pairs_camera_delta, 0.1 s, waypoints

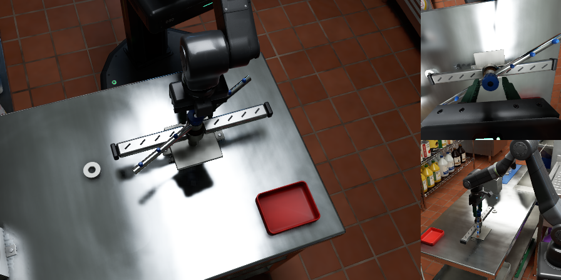R -31 -55 943, -8 42 91, 96 -23 19, 50. Camera 985, 8 -42 -90

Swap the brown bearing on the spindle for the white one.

position x=+0 y=+0 z=+0 rotation rx=-4.2 ry=+21.0 rz=+46.1
